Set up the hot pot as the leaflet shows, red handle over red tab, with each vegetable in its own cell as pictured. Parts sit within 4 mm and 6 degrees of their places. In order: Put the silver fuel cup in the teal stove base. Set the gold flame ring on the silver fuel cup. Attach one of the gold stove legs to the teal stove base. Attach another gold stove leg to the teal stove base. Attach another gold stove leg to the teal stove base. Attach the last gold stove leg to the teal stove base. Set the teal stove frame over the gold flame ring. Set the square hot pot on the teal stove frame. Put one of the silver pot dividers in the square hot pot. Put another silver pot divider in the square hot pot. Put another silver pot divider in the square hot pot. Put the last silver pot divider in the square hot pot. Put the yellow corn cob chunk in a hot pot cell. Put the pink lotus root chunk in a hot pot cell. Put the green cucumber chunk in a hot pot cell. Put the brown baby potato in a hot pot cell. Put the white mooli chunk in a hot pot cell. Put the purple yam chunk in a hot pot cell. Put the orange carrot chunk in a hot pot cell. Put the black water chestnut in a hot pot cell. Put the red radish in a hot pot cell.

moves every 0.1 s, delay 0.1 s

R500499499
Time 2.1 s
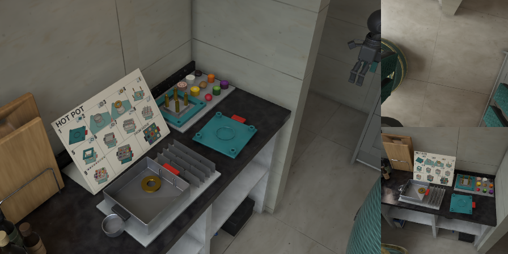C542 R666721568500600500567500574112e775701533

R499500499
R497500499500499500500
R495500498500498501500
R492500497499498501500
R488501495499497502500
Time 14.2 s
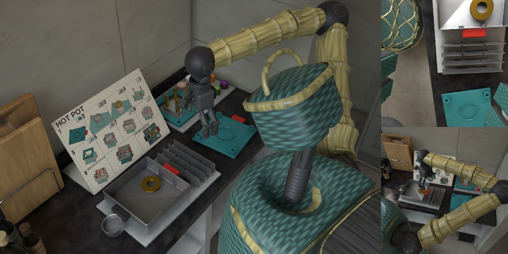C542 R504707482500600500450500586112e610647541

R468521479501496498494e450494499
R466525477502495498500e443497497
R464526476502495498497e442496494
R464525476502495498500e442498492
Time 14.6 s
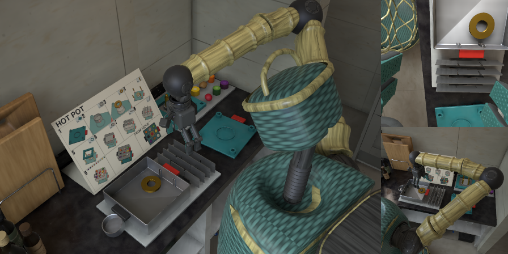C542 R490717473504600503444500583103e589644540

R464525475502495499497e442501490
R463526476502495499500e443503487
R462526475502495498497e442505485
R462525475502495499500e444506483
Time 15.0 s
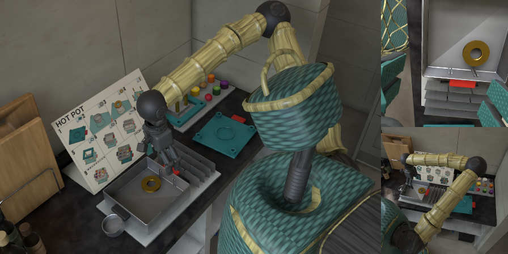C542 R474728462507600506438500579097e563644535

R463526475502495499497e447508482
R464526476502495499500e449510479
R463526476502495499497e450511477
R462525476502495499500e452512476
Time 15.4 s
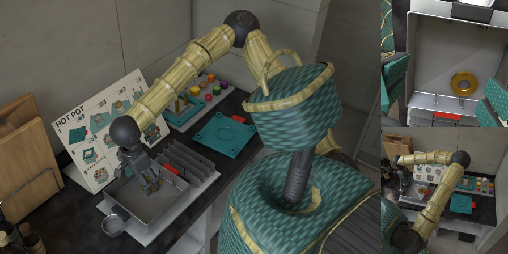C542 R456741450510599510432499573090e533649524

R463525475502495499497e453515475
R464525476502495499500e457515474
R466523478502495499500e461515474
R472520482502496500500e468513478
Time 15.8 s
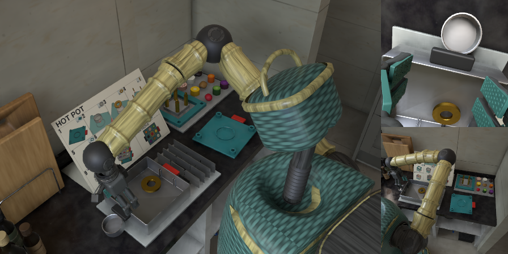C542 R442751441512598514427500568086e517654515

R478515486501497500500e476510482
R484511490501498500500e484508487
R489507493501499501497
R495503496500499501500
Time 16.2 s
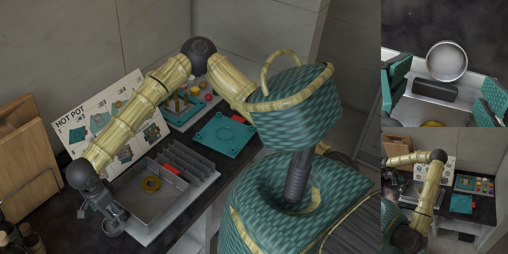C542 R433757435513598516424499565087e505659506

hold
hold
hold
hold
hold
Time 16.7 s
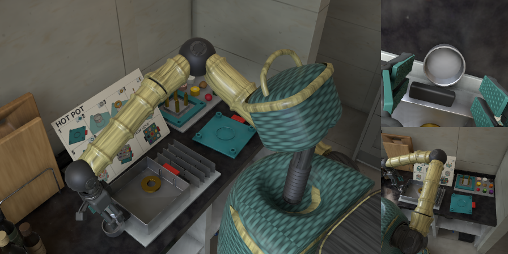C542 R432758434512598516424499565083e504660505

R501507501499500501500
R502515502497501502500
R502519502e500513509
R502520503499500500500e498513506
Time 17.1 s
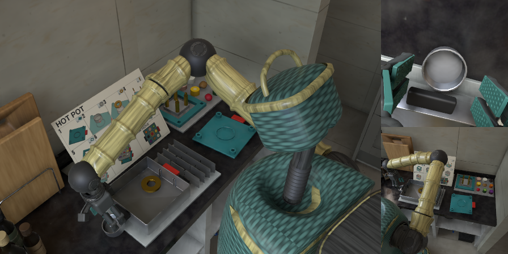C542 R433762435510599514424499565083e505661507

R502520502e497511503
R502519502e497510502
R502516503e498508502
R501511502
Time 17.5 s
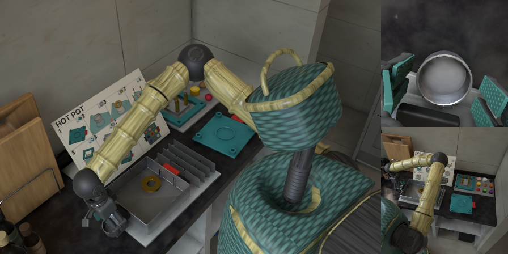C542 R433771436511599513424499565084e503666509

R501505500
hold
hold
R500500500500500500460
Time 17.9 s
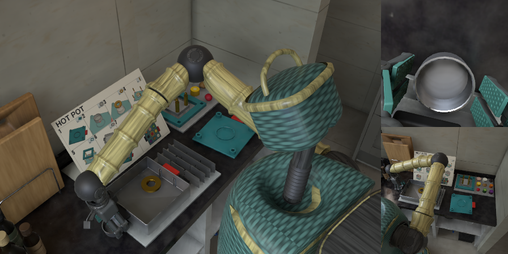C542 R434773436511599513424499565084e503668509

R500500500500500500460
R500500500500500500460
R500500500500500500460
R500500500500500500490
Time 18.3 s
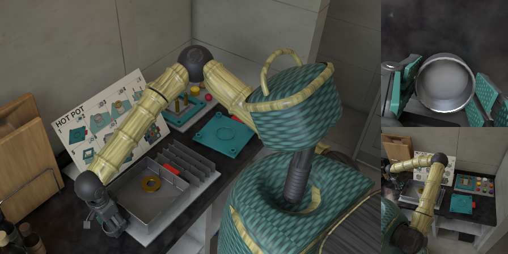C542 R434773436511599513424499565067e503668509

R500500500500500500490
R500500500500500500490
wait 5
R493495497
R486488494
R487475493e498491493
R493463494e504485496
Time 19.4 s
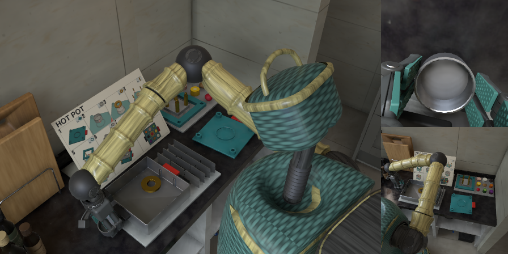C542 R430769435511599513424500565067e502667507

R502457501e513479503
R510458509e521478510
R520468522499500501500e531481521
R530481533e538488531
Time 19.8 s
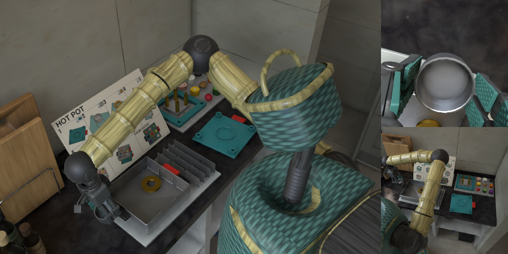C542 R434750438509599513424499565067e511657511

R535491538498500500500e542494535
R535497538498500500500e543497534
R535499539499500500500e545499532
R536500540499500500500e547500531
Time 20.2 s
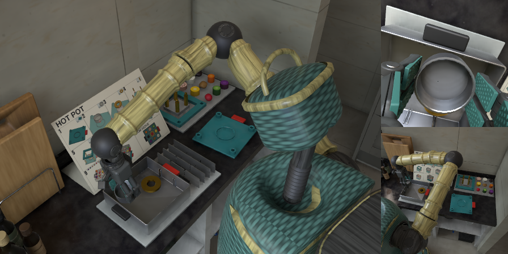C542 R447747453508599511424499565067e525655522

R536500540499500500500e548502529
R535499539499500501500e550503527
R536500539e552504525
R536500539499501500500e552505522
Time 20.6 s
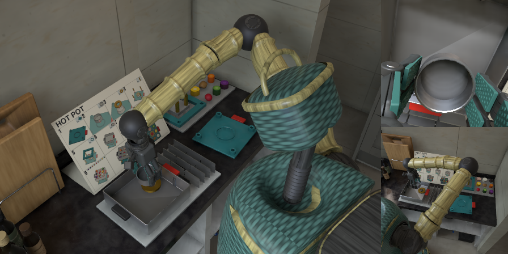C542 R465748473506599509424499565067e553656538

R535500538499500500500e553507520
R535499538499500500500e555508518
R535500539499500500500e556509515
R535500539499500500500e555510512
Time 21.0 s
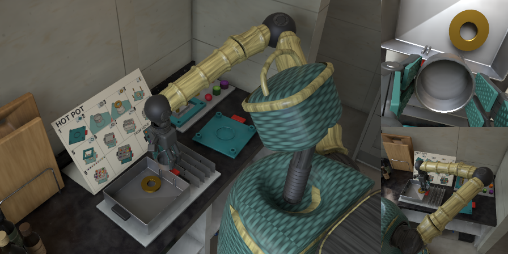C542 R479747488505600507424499565067e572659545

R535500538499500501500e556511509
R534499538499500501500e557512507
R535499538499500500500e555514504
R534499538499500500500e554514501
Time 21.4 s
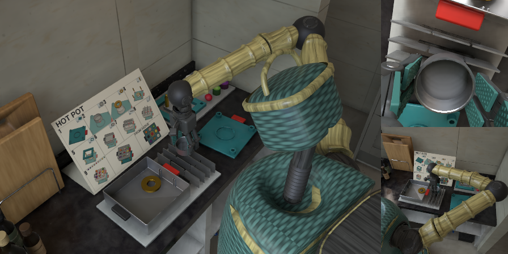C542 R495748506503600505424499565067e598664549

R534499538e554514499
R535499538499500501500e553516496
R535500539e552517494
R534501539499501501500e548518492
